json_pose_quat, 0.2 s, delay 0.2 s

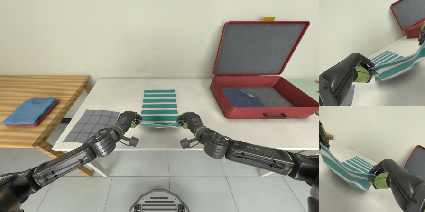R 447 -108 147, 45 30 -84, 86 10 50, 0, tips 18 47 122, 24 57 126, 3 51 124, -13 48 122, -28 50 109. L 453 109 147, 46 -30 -84, -86 10 -50, 0, tips 20 -49 121, 25 -59 127, 4 -51 123, -13 -50 122, -28 -51 109. Base. Head 0 46. Camera 102 0 626, 70 0 -72, 0 -100 0
{"right": {"position": [0.447, -0.108, 0.147], "rotation": [0.084, 0.612, 0.738, 0.270], "gripper": 0.000, "thumb": [0.018, 0.047, 0.122], "index": [0.024, 0.057, 0.126], "middle": [0.003, 0.051, 0.124], "ring": [-0.013, 0.048, 0.122], "little": [-0.028, 0.050, 0.109]}, "left": {"position": [0.453, 0.109, 0.147], "rotation": [0.083, -0.613, 0.737, -0.272], "gripper": 0.000, "thumb": [0.020, -0.049, 0.121], "index": [0.025, -0.059, 0.127], "middle": [0.004, -0.051, 0.123], "ring": [-0.013, -0.050, 0.122], "little": [-0.028, -0.051, 0.109]}, "base": [0.000, 0.000, 0.000], "head": [0.001, 0.801]}

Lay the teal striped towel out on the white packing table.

{"right": {"position": [0.437, -0.110, 0.119], "rotation": [0.039, 0.641, 0.739, 0.205], "thumb": [0.020, 0.074, 0.107], "index": [0.019, 0.035, 0.116], "middle": [0.005, 0.045, 0.120], "ring": [-0.013, 0.049, 0.122]}, "left": {"position": [0.442, 0.111, 0.118], "rotation": [0.038, -0.638, 0.742, -0.204], "thumb": [0.020, -0.074, 0.107], "index": [0.020, -0.036, 0.117], "middle": [0.005, -0.047, 0.121]}, "head": [0.001, 0.799]}
